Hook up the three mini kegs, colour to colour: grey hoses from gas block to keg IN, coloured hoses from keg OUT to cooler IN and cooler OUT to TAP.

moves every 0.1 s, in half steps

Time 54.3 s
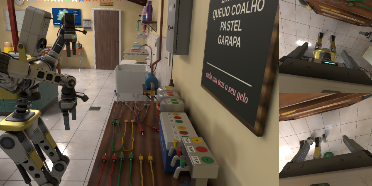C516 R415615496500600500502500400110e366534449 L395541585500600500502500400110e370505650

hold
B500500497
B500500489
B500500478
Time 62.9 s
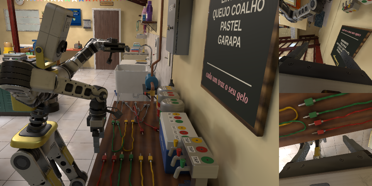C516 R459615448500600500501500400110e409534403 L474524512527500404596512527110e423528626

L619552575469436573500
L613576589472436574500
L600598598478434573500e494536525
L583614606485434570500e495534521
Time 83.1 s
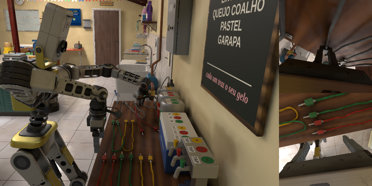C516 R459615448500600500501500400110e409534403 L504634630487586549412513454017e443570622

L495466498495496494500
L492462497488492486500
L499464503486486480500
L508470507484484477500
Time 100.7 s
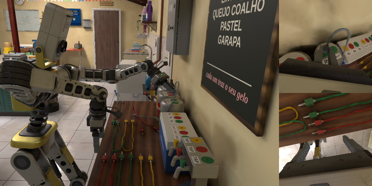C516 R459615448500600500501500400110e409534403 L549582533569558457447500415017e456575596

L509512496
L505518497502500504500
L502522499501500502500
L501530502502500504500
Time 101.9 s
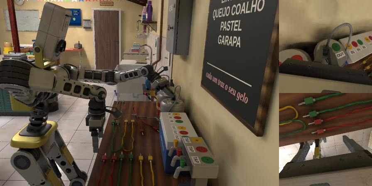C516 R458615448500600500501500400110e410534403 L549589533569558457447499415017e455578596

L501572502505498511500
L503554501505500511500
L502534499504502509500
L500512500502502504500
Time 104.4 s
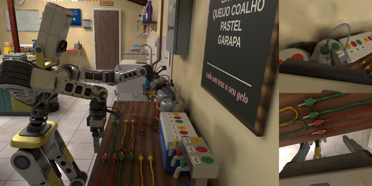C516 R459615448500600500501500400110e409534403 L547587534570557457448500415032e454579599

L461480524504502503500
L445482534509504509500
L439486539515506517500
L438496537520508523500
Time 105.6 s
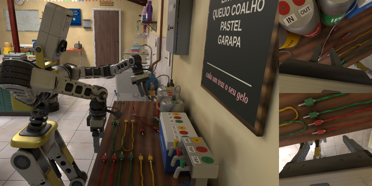C516 R459616448500600500501500400110e409534403 L508596558526595483433505426032e448572615

L452538533525508528500
L464540527524508526500
L479546521522508527500e510492484
L493552517522508527500e516482474
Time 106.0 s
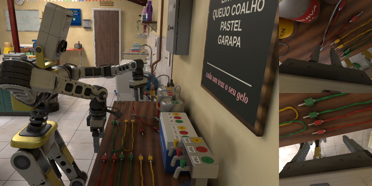C516 R459615448500600500501500400110e409534403 L501606564505600500428503431032e449571614

L506556513522508527500e523482460
L518556509521508525500e525490447
L521552505519506520500
L517542503517506516500
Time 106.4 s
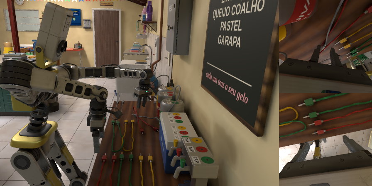C516 R459615448500600500501500400110e409534403 L504618565487598515424500435032e454569603

L511528504512504512500
L507516501505502506500
L503508501
hold
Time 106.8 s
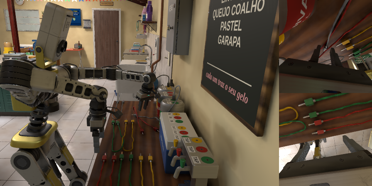C516 R459615448500600500501500400110e409534403 L505621566483597519423499437032e456570597

hold
hold
hold
L502512499
L503528496502502499500
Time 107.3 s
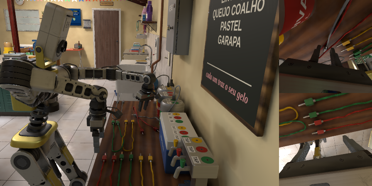C516 R459615448500600500501500400110e409534403 L506623566483597519423499437032e456571597

L504542494
L505550493502504499500
L504546494
L502532495
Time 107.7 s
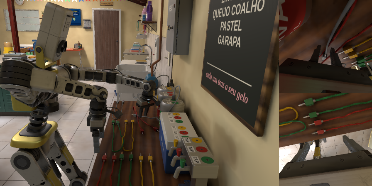C516 R459615448500600500501500400110e409534403 L506633564484596521421500438032e456576594

L491516504
L480504514500500500500
L471500523
L467500528
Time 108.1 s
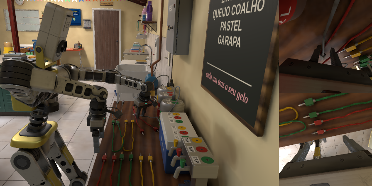C516 R459615448500600500501500400110e409534403 L502634568484596521421501438032e454577600

L469500528
L474500528
L478502524e486496531
L485504519e489496523
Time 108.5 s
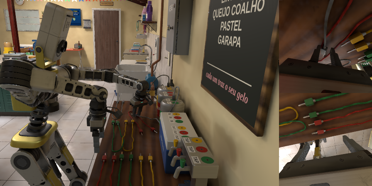C516 R459615448500600500501500400110e409534403 L496634574484596521421501438032e451577609

L494502510e495496512
L497502504
hold
hold
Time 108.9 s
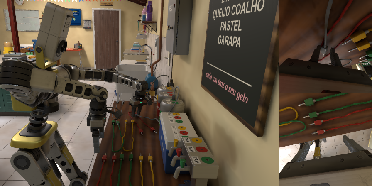C516 R459615448500600500501500400110e409534403 L495635574484596521421501438032e450577610

L500500500500500500468
hold
hold
hold
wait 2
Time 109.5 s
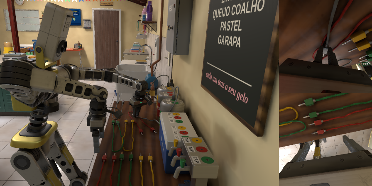C516 R459615448500600500501500400110e409534403 L495635574484596521421501438017e450577610

L500488500
L503474501
L505462502496496493500
L511456504490494485500
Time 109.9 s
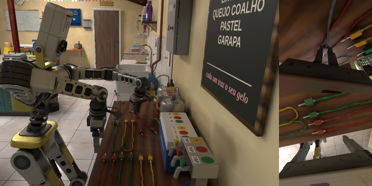C516 R459615448500600500501500400110e409534403 L496628575488597519422502437017e450575611

L517450507487490478500
L520448508485488474500
L521448507484486472500
L521450507484486472500
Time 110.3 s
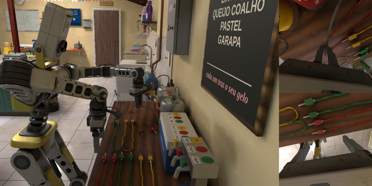C516 R459615448500600500501500400110e409534403 L501617576506600507430509429017e445571620

L521450512484488472500
L523452515483488470500
L523454520481486471500
L523456524482486473500
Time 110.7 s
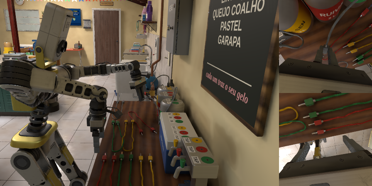C516 R459615448500600500501500400110e409534403 L506606580528596496440514421017e438570628

L523458529484486472500
L525462532484486472500
L524464535484488472500
L525464537483488470500e461494530
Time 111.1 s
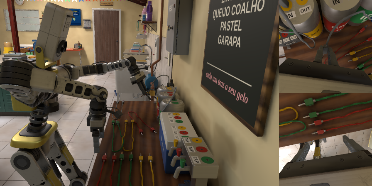C516 R459615448500600500501500400110e409534403 L511598588549587488452515414017e430570635

L525462537483486470500
L523460538484486472500
L523462538484486472500
L523462538484488472500
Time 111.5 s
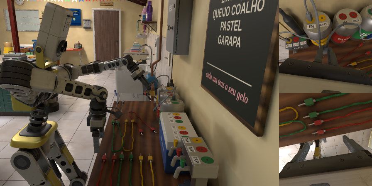C516 R459615448500600500501500400110e409534403 L516589596568572485465513407017e422570641

L521464534485490474500
L517470530488490479500
L512480521493492486500
L508488512495496489500
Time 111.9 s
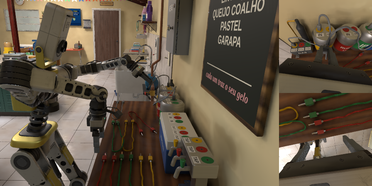C516 R459615448500600500501500400110e409534403 L520583601578561484472510405017e416570643

L503494505
hold
hold
L502506508499498498500
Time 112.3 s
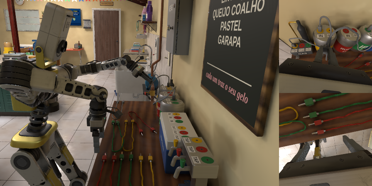C516 R459615448500600500501500400110e409534403 L520583602579559484473510404017e416571644

L503514519498498496500
L503528534497496495500
L507538550494496492500
L511548564492494488500
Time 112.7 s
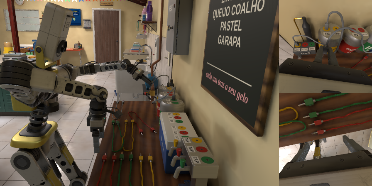C516 R459615448500600500501500400110e409534403 L521590611582554484476508403017e411572646

L515556571491492487500
L532556565492492484500
L552550555492492484500
L569542535491494487500
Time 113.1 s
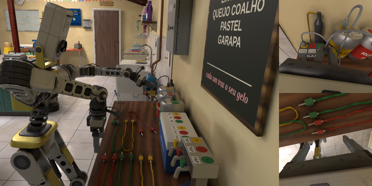C516 R459615448500600500501500400110e409534403 L530602624589544486482504402017e409576646

L577532520492494488500
L572522507495494489500
L564512499495494489500e556516468
L547506497495494494500
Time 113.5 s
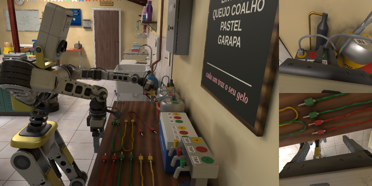C516 R459615448500600500501500400110e409534403 L545606626593535487486501401017e421582639

L530502497498496496500
hold
hold
L500500500
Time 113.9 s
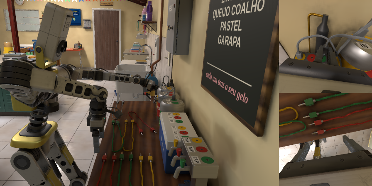C516 R459615448500600500501500400110e409534403 L548606625593534488487501401017e425582637

L502500499498500501500
hold
hold
hold
L498508501501500497500
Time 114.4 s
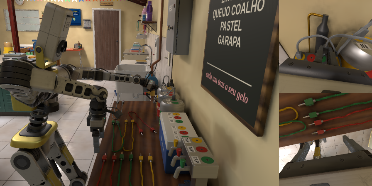C516 R459615448500600500501500400110e409534403 L548606625593534488487500401017e425582637

L498516501503500496500
L498520501501500497500
L500518500
L501518502
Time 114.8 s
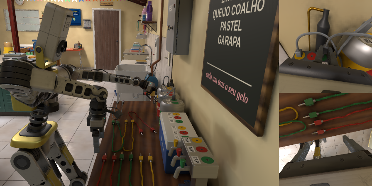C516 R459615448500600500501500400110e409534403 L547610625594532488487501401017e424584637

L503518501
L506512499
L510510497
L506502499
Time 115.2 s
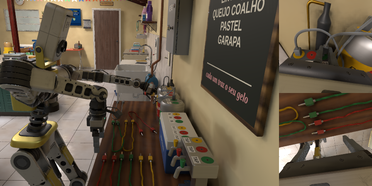C516 R459615448500600500501500400110e409534403 L548612625594533488487501401017e425585636

L504504500
L503504501
L500502500
hold
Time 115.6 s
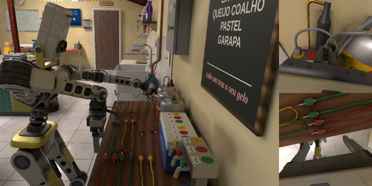C516 R459615448500600500501500400110e409534403 L548613625594533488487501401017e425585636

hold
hold
L500514500501500502500
L500526500500500504500
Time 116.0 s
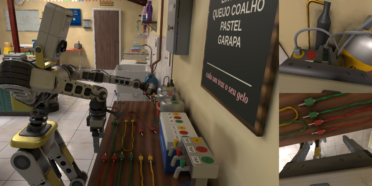C516 R458615448500600500501500400110e409534403 L548613625594532488487501401017e425585636

L500536500500500509500
L498544501501500511500
L498554501502500513500
L497556499503500514500
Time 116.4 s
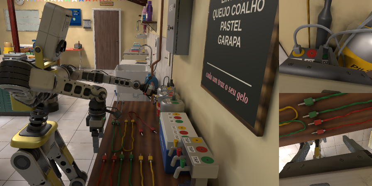C516 R458615448500600500501500400110e409534403 L548615625594532488487501401017e425586635

L497566499503500516500
L497574499503500521500
L496584500503502523500
L496584500503502521500
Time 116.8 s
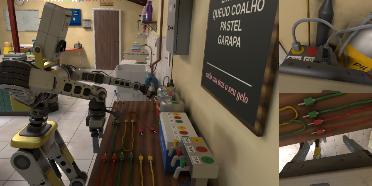C516 R458615448500600500501500400110e409534403 L548618625594533488487501401017e426588635

L494576501503500516500
L494572501503500514500
L496556500504502512500
L499534498504502507500
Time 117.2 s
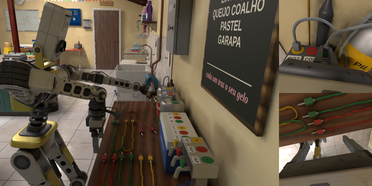C516 R458616448500600500501500400110e409534403 L547618625594531488488501401017e425588635

L502514499501502502500
L504496500501502497500
L504492500
hold
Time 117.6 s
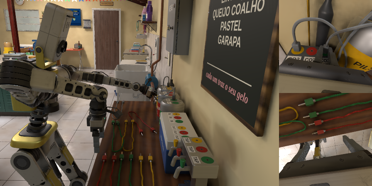C516 R459615448500600500501500400110e409534403 L548618625594531487486501401017e425588635

L504490500500498496500
hold
hold
L504490500500500496500
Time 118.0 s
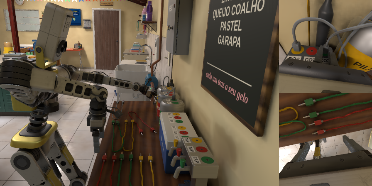C516 R459615448500600500501500400110e409534403 L547618625594531488487501401017e425588635

hold
hold
L500500500500500500500
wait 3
L500500500500500500514
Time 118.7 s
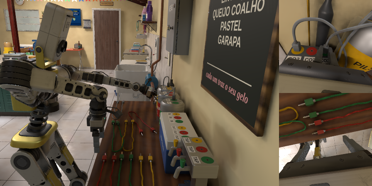C516 R459615448500600500501500400110e409534403 L547618625594531488487501401017e425588635

hold
hold
L494492501501500497500
L483484502
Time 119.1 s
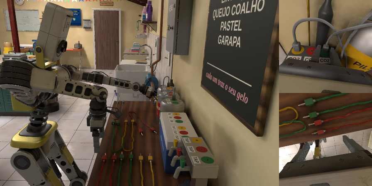C516 R459615448500600500501500400110e409534403 L547617626595530488487501401031e424588636

L462482505503502501500
L445482507508506507500
L443488506516512514500
L448496503520516519500
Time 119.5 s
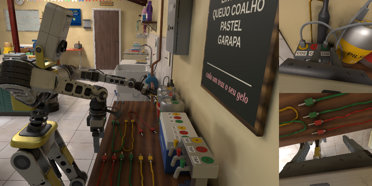C516 R459615448500600500501500400110e409534403 L537614627592536486482507402031e415584642

L453500503524518522500
L452502506524518522500
L452502506522516522500
L452502506522516522500
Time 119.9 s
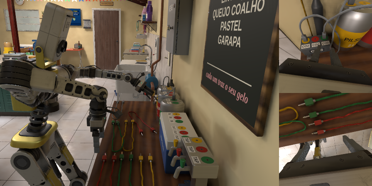C516 R459615448500600500501500400110e409534403 L526614628583554483467520408031e409578646

L453500508524518522500
L451500509524518522500
L451502509522516522500
L452500510522516522500
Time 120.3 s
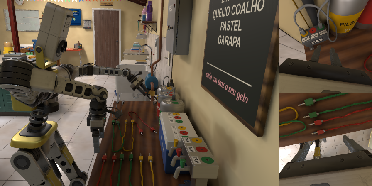C516 R459615448500600500501500400110e409534403 L515614630570570484452529418031e405574648

L452500510524516522500
L451500509524516522500
L451502509522518522500
L450500511522518522500
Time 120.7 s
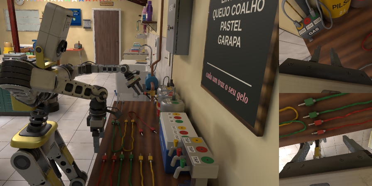C516 R459615448500600500501500400110e409534403 L504614632555583489436534431031e402572648

L450500511524516522500
L450498511524516522500
L450498511522516522500
L452498510522516522500
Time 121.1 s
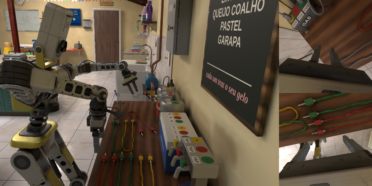C516 R459615448500600500501500400110e409534403 L492614635540592499422533446031e400570649

L453498512524516522500
L451496513524518522500
L451496513524518522500
L450496511522516522500
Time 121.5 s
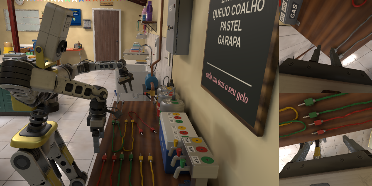C516 R459615448500600500501500400110e409534403 L481613637525596512411528463031e398569649

L451498513522516522500
L455498513524516522500
L461504512524516522500
L470510511522516522500
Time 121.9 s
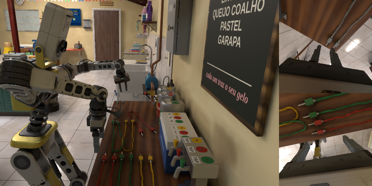C516 R459615448500600500501500400110e409534403 L471613640511596527404517479031e398569649

L479518508522516522500
L488524508524516522500
L496530506524518522500e532506493
L504536504524518522500
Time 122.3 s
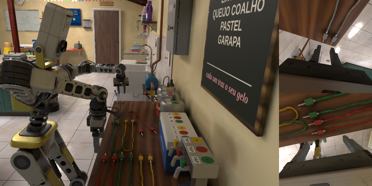C516 R459615448500600500501500400110e409534403 L468618642500590543400503494031e403571648

L510534506521514521500
L509532505518512518500
L508524503515510513500
L504516503511506508500
